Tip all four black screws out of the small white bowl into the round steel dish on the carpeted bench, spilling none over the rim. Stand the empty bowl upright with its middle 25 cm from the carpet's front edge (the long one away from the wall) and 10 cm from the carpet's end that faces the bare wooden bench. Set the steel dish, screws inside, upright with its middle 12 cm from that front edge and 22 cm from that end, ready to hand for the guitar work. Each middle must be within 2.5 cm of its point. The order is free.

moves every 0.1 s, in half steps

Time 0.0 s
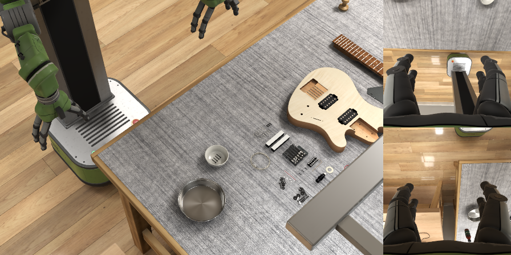C556 R402809461500600500575500566126t518426647i518574647m482574647r482426647e371770528 L514793552500600500425500434126t518574647i518426647m482426647r482574647e462758602

R499498502 L499498504
R499502502 L499502504
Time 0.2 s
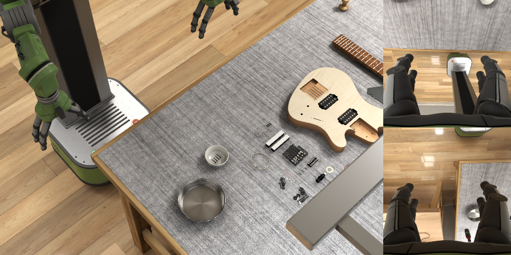C556 R402809461500600500575500566126t518426647i518574647m482574647r482426647e371770528 L514793552500600500425500434126t518574647i518426647m482426647r482574647e461758602

R499512504e501514498 L499512502e503514497
R499524504e501528498 L499526502e503528497
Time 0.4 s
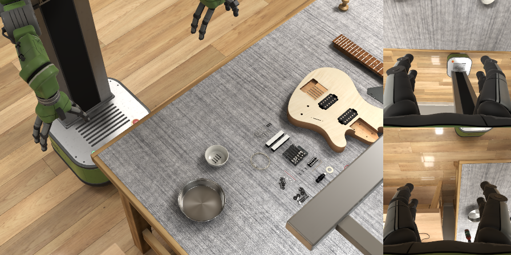C556 R402811462500600500575500566126t518426647i518574647m482574647r482426647e371771528 L514795552500600500425500434126t518574647i518426647m482426647r482574647e462760602

R499536502e501538496 L499536502e503538497
R499546502e501544496 L499544502e503546499
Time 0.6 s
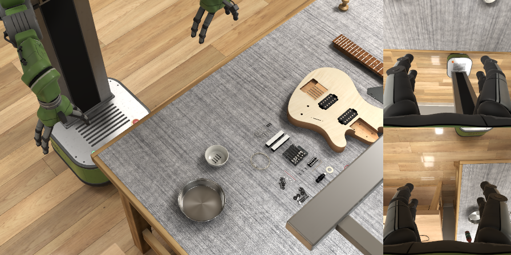C556 R402816461500600500575500566126t518426647i518574647m482574647r482426647e371775528 L514800552500600500425500434126t518574647i518426647m482426647r482574647e462764602

R499550502e501550498 L497550501e501552498
R499548502e501550498 L497548503e501550498
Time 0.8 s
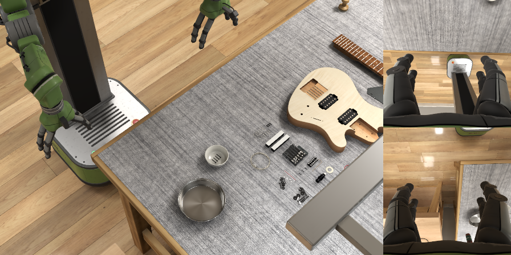C556 R402822461500600500575500566126t518426647i518574647m482574647r482426647e371781528 L514806552500600500425500434126t518574647i518426647m482426647r482574647e462770602

R497544503e501546498 L499544504e503546499
R497542503e501544498 L499542504e503544497
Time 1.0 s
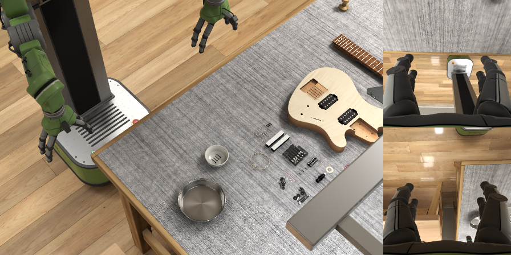C556 R402827461500600500575500566126t518426647i518574647m482574647r482426647e371786529 L514811552500600500425500434126t518574647i518426647m482426647r482574647e461775602

R499540502e501542496 L499540502e503544497
R499538502e503542497 L499540502e503542497
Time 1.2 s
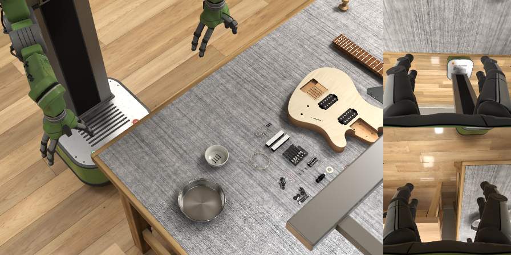C556 R402832461500600500575500566126t518426647i518574647m482574647r482426647e371791529 L514816552500600500425500434126t518574647i518426647m482426647r482574647e462780602

R499540502e501544496 L499542502e503544499
R499542502e501544498 L499544504e501546498
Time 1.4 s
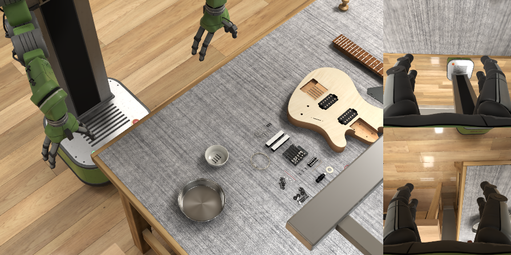C556 R402836461500600500575500566126t518426647i518574647m482574647r482426647e371796528 L514821552500600500425500434126t518574647i518426647m482426647r482574647e462784602

R499542504e501544498 L497542503e503544499
R499538504e501542498 L497538501e503540497
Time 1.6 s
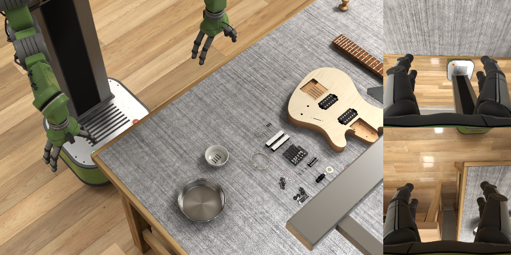C556 R402841462500600500575500566126t518426647i518574647m482574647r482426647e371800529 L514825552500600500425500434126t518574647i518426647m482426647r482574647e461789602

R499536502e501540496 L499536502e503538497
R499536502e501538496 L499536502e503538497
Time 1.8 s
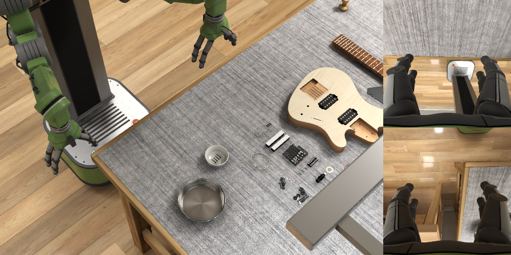C556 R402845461500600500575500566126t518426647i518574647m482574647r482426647e371805528 L514829552500600500425500434126t518574647i518426647m482426647r482574647e462793602

R499532502e501534498 L499532502e503534497
R499520502e503526497 L499520502e503526497
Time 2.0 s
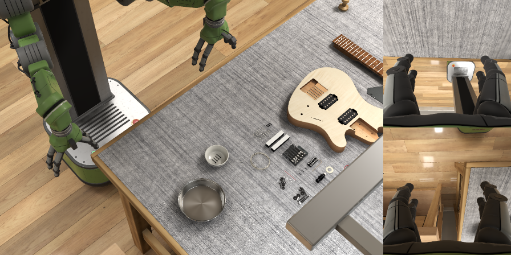C556 R402849461500600500575500566126t518426647i518574647m482574647r482426647e371809528 L514833552500600500425500434126t518574647i518426647m482426647r482574647e462797602

R499506502e501510496 L499506504e503510499
Re503502497 L499500504e503502499
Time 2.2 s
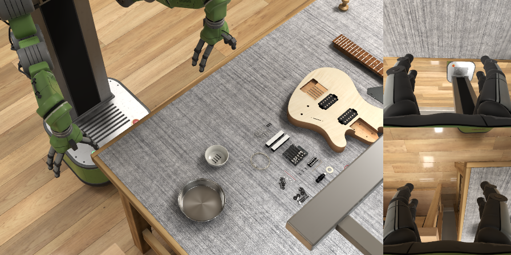C556 R402849461500600500575500566126t518426647i518574647m482574647r482426647e371810528 L514833552500600500425500434126t518574647i518426647m482426647r482574647e462798602

hold
hold
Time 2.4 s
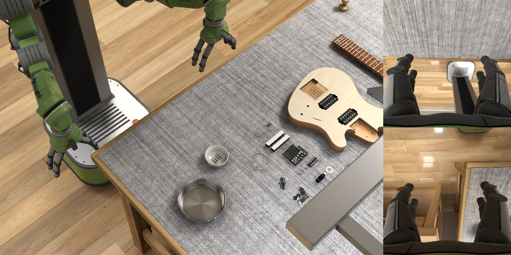C556 R402849461500600500575500566126t518426647i518574647m482574647r482426647e371810528 L514833552500600500425500434126t518574647i518426647m482426647r482574647e462798602

Re503502499 Le503502497
hold
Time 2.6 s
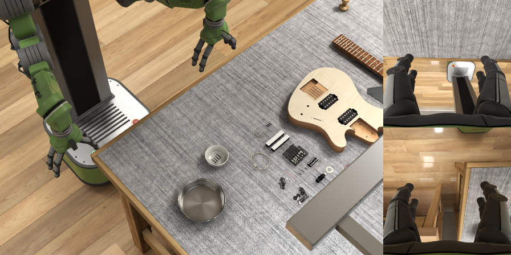C556 R402849461500600500575500566126t518426647i518574647m482574647r482426647e371810528 L514833552500600500425500434126t518574647i518426647m482426647r482574647e462798602

hold
R525502501494486500500t500503500i500498500m500498500r500502500
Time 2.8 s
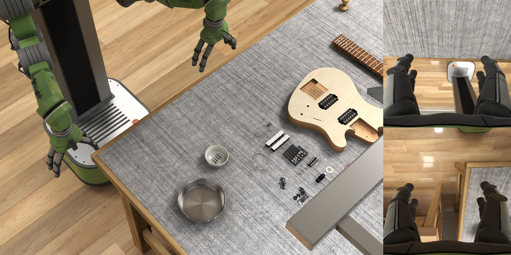C556 R402849461500600500574500567126t518426647i518574647m482574647r482426647e371810528 L514833552500600500425500434126t518574647i518426647m482426647r482574647e462799602

R552506498487474500500t500508500i500492500m500492500r500508500
R563510498485468501500t500512500i500488500m500488500r500512500
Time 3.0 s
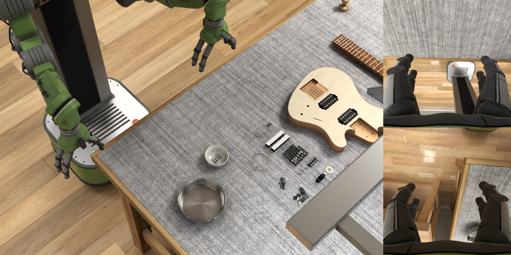C556 R409850461500600494566504575120t518432647i518568647m482568647r482432647e374812529 L514833552500600500425500434126t518574647i518426647m482426647r482574647e462799602

R565508497485466501500t500510500i500489500m500489500r500511500
R565508497485466501500t500508500i500489500m500489500r500511500
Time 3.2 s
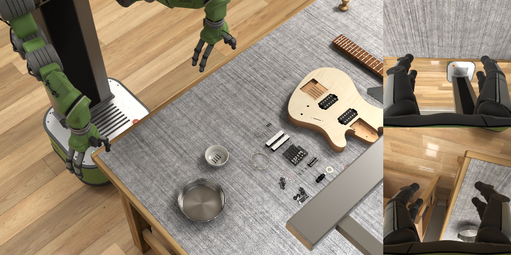C556 R417851460501599489555509583106t518439647i518561647m482561647r482439647e377814529 L514833552500600500425500434126t518574647i518426647m482426647r482574647e462799602

R565508497483468500500t500506500i500489500m500489500r500511500
R563508498483468500500t500505500i500489500m500489500r500511500
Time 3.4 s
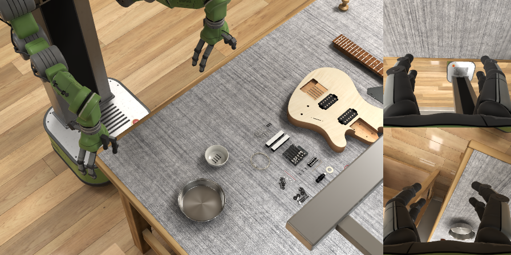C556 R424852459502599483545515588095t518443647i518554647m482554647r482446647e380816529 L514833552500600500425500434126t518574647i518426647m482426647r482574647e462799602

R563508498483466500500t500505500i500489500m500489500r500511500
R563508496483466500500t500507500i500489500m500489500r500511500
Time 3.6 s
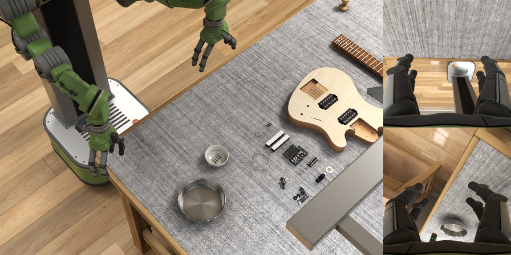C556 R431853458504597477532520592086t518446647i518548647m482548647r482452647e383818530 L514833552500600500425500434126t518574647i518426647m482426647r482574647e462799602

R563508496485468499500t500508500i500489500m500489500r500511500
R563508496485468499500t500509500i500489500m500489500r500511500
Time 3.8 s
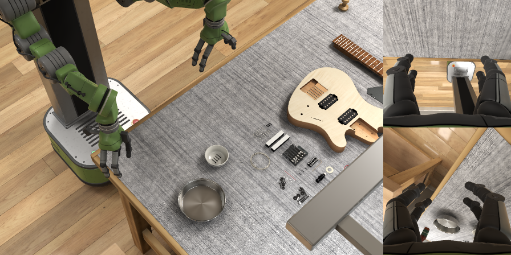C556 R439854458507596473521525595074t518451647i518541647m482541647r482459647e386819530 L514833552500600500425500434126t518574647i518426647m482426647r482574647e462799602

R563508496483466500500t500509500i500488500m500488500r500512500
R562508495483466500500t500509500i500488500m500488500r500512500
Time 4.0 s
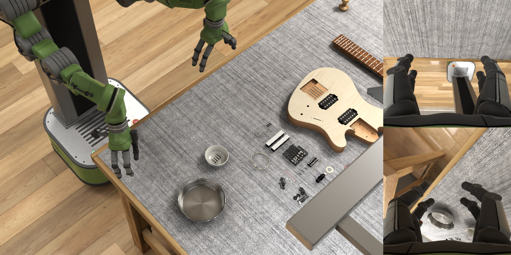C556 R446856457510594468508531595062t518457647i518535647m482535647r482465647e389820531 L514833552500600500425500434126t518574647i518426647m482426647r482574647e462799602

R562508495484466498500t500508500i500487500m500487500r500513500
R562508495484466498500t500511500i500493500m500493500r500507500
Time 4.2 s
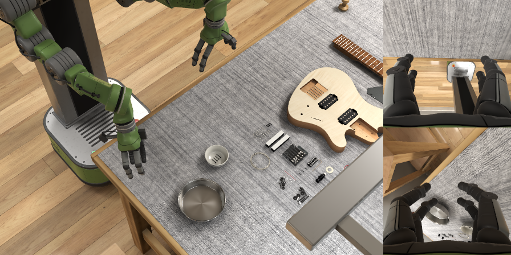C556 R453857456515592465496536593049t518462647i518527647m482527647r482473647e391821531 L514833552500600500425500434126t518574647i518426647m482426647r482574647e462799602

R562508495483468500500t500512499i500494499m500494499r500506499
R562510495485468501500t500513500i500496500m500496500r500504500
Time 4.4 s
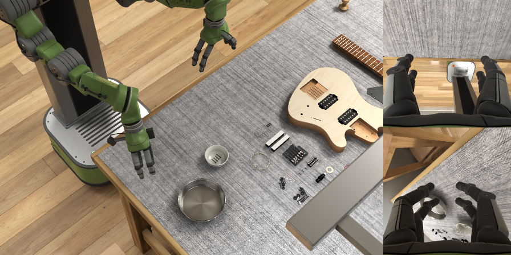C556 R460857456519590461485542590039t518470647i518525647m482525647r482475647e394822531 L514833552500600500425500434126t518574647i518426647m482426647r482574647e462799602

R562510494485466501500t500504499i500493498m500493498r500507498
R562508494484466498500t500514496i500476492m500476492r500524492
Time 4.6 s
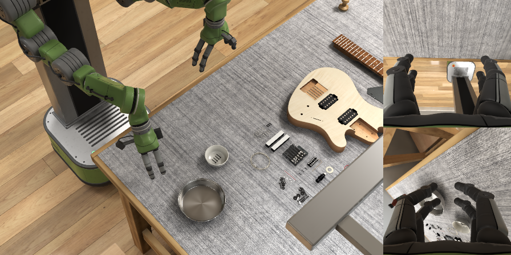C556 R468859455523588459473546584030t518474646i518521646m482521646r482479646e396822531 L514833552500600500425500434126t518574647i518426647m482426647r482574647e462799602

R562508495484466498500t500504500i500499500m500499500r500501500
R562508495484466498500t500509498i500491497m500491497r500509497
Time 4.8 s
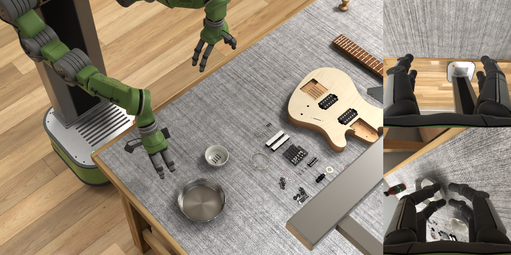C556 R475860454529586457463551577016t518480645i518513644m482513644r482487644e399822530 L514833552500600500425500434126t518574647i518426647m482426647r482574647e462799602

R560508495483466500500t500497502i500512504m500512504r500488504
R558508494485468501500
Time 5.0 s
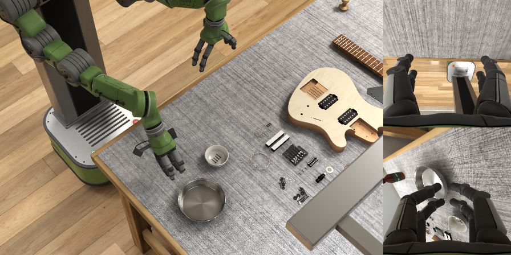C556 R482861453534583456453555569019t518481646i518515645m482516645r482484645e401821530 L514833552500600500425500434126t518574647i518426647m482426647r482574647e462799602

R553508494487470500500
R531504497492482499500
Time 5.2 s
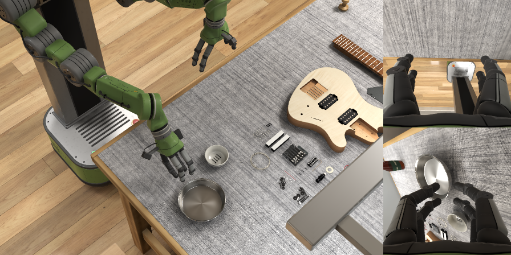C556 R488862453538582456446558561027t518478646i518521647m482521647r482479647e404820529 L514833552500600500425500434126t518574647i518426647m482426647r482574647e462799602

R507500498496494499500
hold
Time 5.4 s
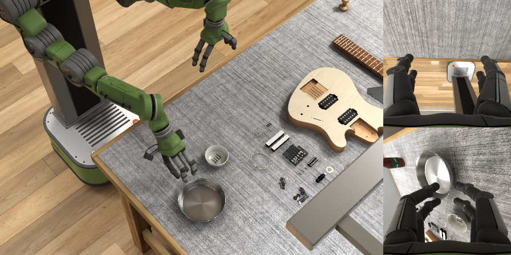C556 R489862453539581456446559560028t518478647i518522647m482522647r482478647e404820529 L514833552500600500425500434126t518574647i518426647m482426647r482574647e462799602

R496496500
hold
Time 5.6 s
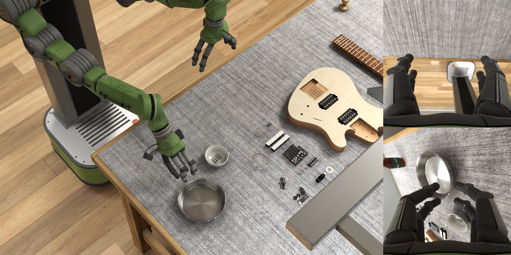C556 R489861453539581456446559560028t518478647i518522647m482522647r482478647e404820529 L514833552500600500425500434126t518574647i518426647m482426647r482574647e462799602

hold
R496498500
hold
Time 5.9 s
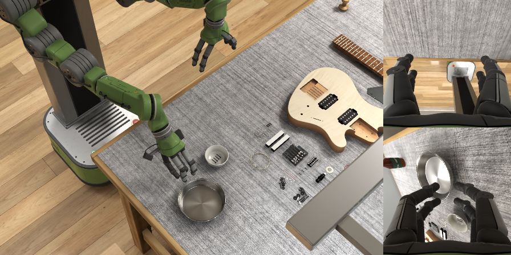C556 R488861452539581456446559560028t518478647i518522647m482522647r482478647e404820529 L514833552500600500425500434126t518574647i518426647m482426647r482574647e462799602

hold
hold
R498512495
